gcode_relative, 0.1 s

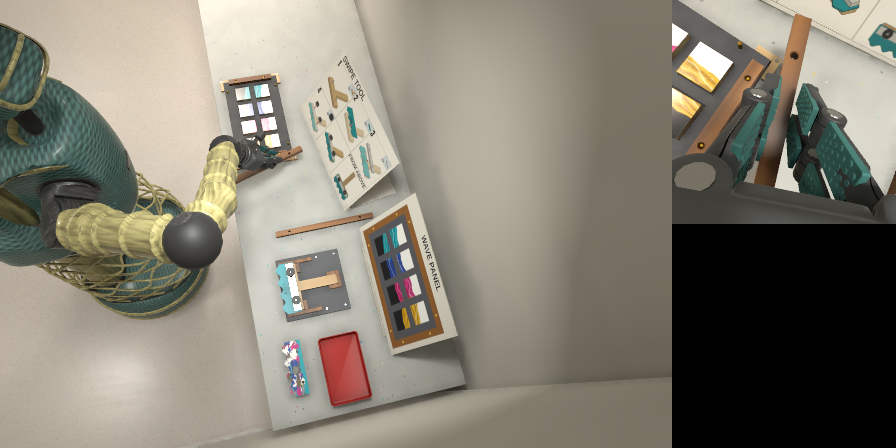R 626 -53 115, 58 17 -80, 28 -96 0, 17. Base. Camera 552 -790 1601, 14 30 -94, 97 -24 7

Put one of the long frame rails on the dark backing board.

G91 G1 X4.7 Y15.2 Z0.2 A-0.2 B0.0 C4.1 S9.1
